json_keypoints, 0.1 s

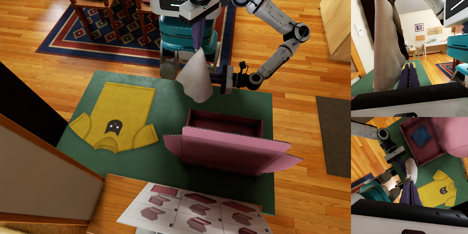R 385 105 387, 0 0 -100, 82 -57 0, 2. L 363 101 180, 4 -100 -5, -100 -4 1, 3. Base. Camera 968 180 903, -46 -15 -87, -22 97 -5
{"right": {"points": [385.1, 105.3, 507.4, 375.5, 111.4, 387.4, 393.6, 98.7, 387.3]}, "left": {"points": [357.7, 220.3, 186.0, 351.1, 100.0, 180.6, 374.2, 101.0, 180.4]}, "base": [0.0, 0.0, 0.000]}

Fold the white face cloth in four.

{"right": {"points": [385.0, 105.1, 507.3, 376.1, 110.8, 387.3, 392.9, 99.1, 387.3]}, "left": {"points": [357.7, 220.2, 186.0, 352.6, 100.0, 180.6, 372.6, 100.9, 180.4]}}
